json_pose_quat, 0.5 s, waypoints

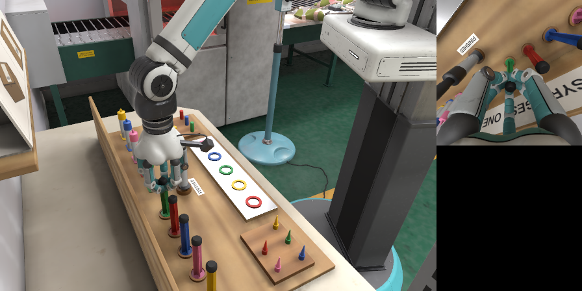R 627 320 104, 0 0 -100, 92 39 0, 6, tips 0 -10 143, 6 -3 142, 6 9 143, -6 9 144, -6 -3 142. Base. Camera 554 879 588, -7 -82 -56, -100 8 1
{"arm": {"position": [0.627, 0.320, 0.104], "rotation": [0.000, -0.554, -0.833, -0.001], "gripper": 0.006, "thumb": [0.000, -0.010, 0.143], "index": [0.006, -0.003, 0.142], "middle": [0.006, 0.009, 0.143], "ring": [-0.006, 0.009, 0.144], "little": [-0.006, -0.003, 0.142]}, "base": [0.000, 0.000, 0.000]}

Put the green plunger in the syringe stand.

{"arm": {"position": [0.608, 0.311, 0.163], "rotation": [0.008, -0.554, -0.833, 0.013], "gripper": 0.031, "thumb": [0.000, 0.016, 0.121], "index": [-0.025, 0.008, 0.110], "middle": [-0.016, -0.022, 0.106], "ring": [0.016, -0.022, 0.106], "little": [0.024, 0.009, 0.110]}}
